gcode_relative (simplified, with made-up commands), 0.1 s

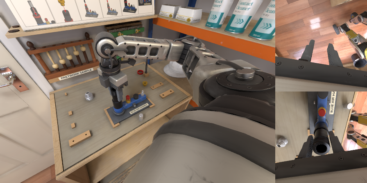R 373 -243 141, 0 0 -100, -100 2 0, 41. L 310 309 239, 0 0 -100, -71 -70 0, 35. Base. Head -49 44. Camera 94 -62 471, 47 -54 -69, -75 -66 0

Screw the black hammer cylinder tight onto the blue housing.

T1 G91 G1 X-0.2 Y0.3 Z0.0 A0.0 B0.0 C11.3 S40.8
